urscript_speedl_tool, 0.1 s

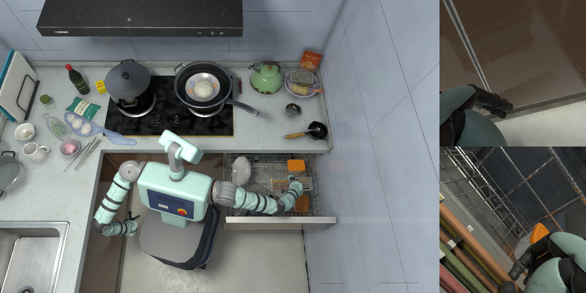R 467 1877 620, 9 100 3, 1 -3 100, 0, tips 15 31 90, 16 47 91, 6 37 57. L -556 1928 388, 26 78 56, 88 -43 19, 81, tips 13 10 103, 18 -89 104, 3 -89 105. Base. Camera 2390, 0 91 42, 100 0 0

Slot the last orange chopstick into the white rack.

speedl(in_tool([0.005, -0.003, 0.029, -0.05, -0.04, -0.07]), a=5) # right
rq_move(255) # right
set_thumb([0.000, 0.000, 0.000]) # right
set_index([0.000, 0.000, 0.000]) # right
set_middle([0.000, 0.000, 0.000]) # right
speedl(in_tool([0.000, 0.000, 0.000, 0.00, 0.00, 0.00]), a=5) # left
rq_move(0) # left
set_thumb([0.000, 0.000, 0.000]) # left
set_index([0.000, 0.000, 0.000]) # left
set_middle([0.000, 0.000, 0.000]) # left
set_base([0.000, 0.000, 0.00])
